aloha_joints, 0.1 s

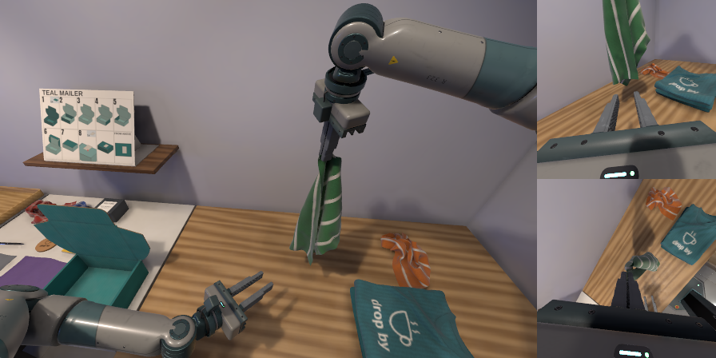R joints 108 24 -81 102 -89 99 143, 620 -64 1410, 31 0 -95, -86 -43 -28, 2. L joints 36 51 -95 130 133 46 -90, 471 73 1040, 74 -61 -28, -64 -77 -1, 35. Torso joints 932. Base. Head 8 36. Camera 143 13 1673, 80 11 -59, 14 -99 0
[0.630, 0.895, -1.666, 2.265, 2.330, 0.797, -1.567, 0.27, 1.885, 0.418, -1.416, 1.777, -1.548, 1.720, 2.488, 0.02, 0.932, 0.000, 0.000, 0.000, 0.139, 0.630]

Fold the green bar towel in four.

[0.591, 0.769, -1.651, 2.249, 2.354, 0.978, -1.631, 0.27, 1.885, 0.419, -1.416, 1.778, -1.548, 1.720, 2.489, 0.01, 0.932, 0.000, 0.000, 0.000, 0.139, 0.630]
